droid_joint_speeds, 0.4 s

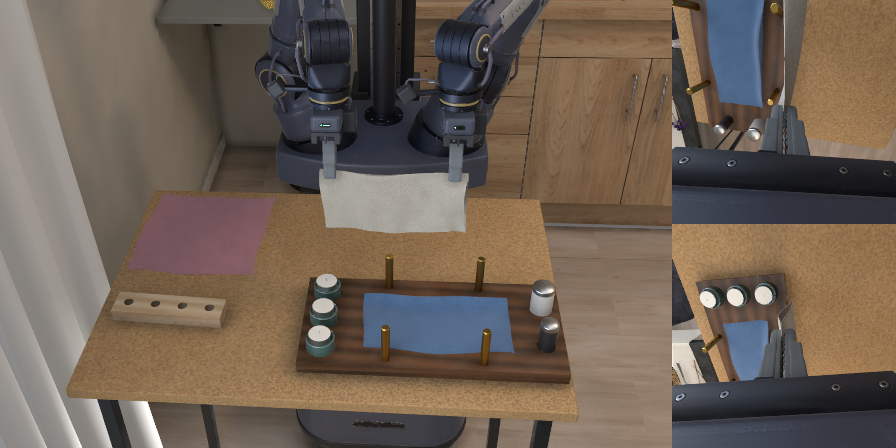R joints -64 35 -54 87 7 68 103, 474 -70 246, 13 -1 -99, -99 1 -13, 2. L joints -3 21 22 91 -31 73 -57, 474 141 245, 14 0 -99, -99 1 -14, 2. Torso joints 571. Base. Camera 1628 68 1026, -79 -9 -61, -9 100 -3

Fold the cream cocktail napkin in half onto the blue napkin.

[0.27, 0.42, 0.18, -0.60, 0.18, 0.10, 0.05, 0.99, 0.19, 0.20, -0.09, -0.41, -0.05, -0.02, -0.37, 0.99, 0.000, 0.000, 0.000, 0.000]
